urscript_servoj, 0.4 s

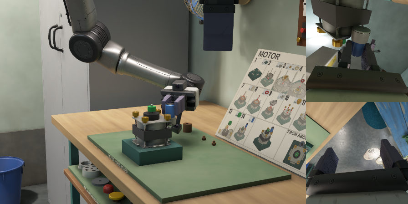R joints 52 61 -60 122 73 -95 55, 420 -300 360, 0 0 -100, 0 -100 0, 94. L joints -1 27 -12 75 108 -98 69, 319 231 138, -25 -96 -12, 97 -25 0, 23. Torso joints 590. Base. Camera 400 -1014 418, -10 97 -21, 99 10 0
servoj([0.9021, 1.0703, -1.0516, 2.1289, 1.2682, -1.6576, 0.9639]) # right
rq_move(0) # right
servoj([-0.0164, 0.4786, -0.2097, 1.3139, 1.8885, -1.7104, 1.2034]) # left
rq_move(192) # left
set_torso([0.590])
set_base([0.000, 0.000, 0.0000])

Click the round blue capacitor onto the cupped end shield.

servoj([0.9039, 1.0716, -1.0504, 2.1299, 1.2708, -1.6597, 0.9637]) # right
servoj([-0.0162, 0.4773, -0.2127, 1.3055, 1.8742, -1.7008, 1.1932]) # left
rq_move(219) # left
